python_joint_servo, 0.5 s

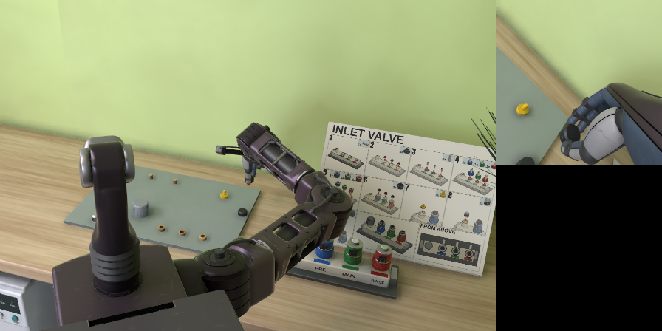R joints 81 66 -72 86 54 -70 52, 580 -420 113, 10 -3 -99, 87 -49 10, 18, tips 13 18 104, 21 49 106, 5 48 105, -8 33 52, -17 33 47. Torso joints 656. Base. Camera -566 66 877, 79 -33 -51, -36 -93 5
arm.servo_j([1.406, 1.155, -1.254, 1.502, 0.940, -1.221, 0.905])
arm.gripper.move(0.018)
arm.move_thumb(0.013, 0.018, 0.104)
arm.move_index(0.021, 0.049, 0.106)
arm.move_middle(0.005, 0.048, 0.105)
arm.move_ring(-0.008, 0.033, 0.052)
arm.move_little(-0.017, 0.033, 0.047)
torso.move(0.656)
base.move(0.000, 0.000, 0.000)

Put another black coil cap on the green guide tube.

arm.servo_j([1.364, 1.561, -1.187, 1.825, 1.109, -1.196, 0.835])
arm.gripper.move(0.003)
arm.move_thumb(0.014, 0.030, 0.102)
arm.move_index(0.019, 0.042, 0.103)
arm.move_middle(0.005, 0.042, 0.103)
arm.move_ring(-0.008, 0.033, 0.049)
arm.move_little(-0.018, 0.034, 0.044)
